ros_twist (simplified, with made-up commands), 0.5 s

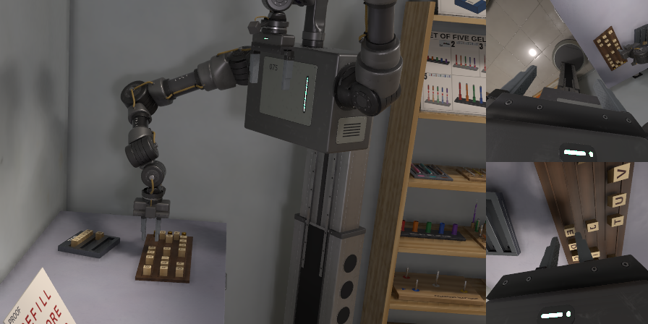R 352 -329 821, 0 0 -100, -79 61 0, 31. L 299 106 1378, 0 0 -100, 0 -100 0, 110. Camera 1383 1297 1562, -63 -74 -24, -77 63 8

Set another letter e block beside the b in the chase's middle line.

right_twist: {linear: {x: -0.005, y: 0.009, z: -0.018}, angular: {x: 0.00, y: 0.00, z: 0.02}}
right_gripper: {position: 0.031}
left_twist: {linear: {x: 0.000, y: 0.000, z: 0.000}, angular: {x: 0.00, y: 0.00, z: 0.00}}
left_gripper: {position: 0.110}
